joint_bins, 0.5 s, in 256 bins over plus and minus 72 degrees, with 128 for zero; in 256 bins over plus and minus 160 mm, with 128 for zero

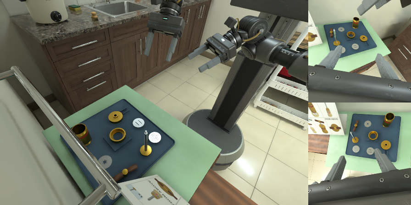R joints 78 34 -78 108 -74 -34 -47, 596 -159 350, 53 21 -82, 37 -93 0, 70. L joints 51 5 -105 116 76 -80 -171, 471 -77 313, 74 -41 -53, -49 -87 0, 82. Torso joints 856. Base. Camera 938 173 590, -51 -50 -70, -73 68 4

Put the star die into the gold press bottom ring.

129 129 128 132 126 127 132 162 146 124 104 129 153 122 131 190 128 221 128 128
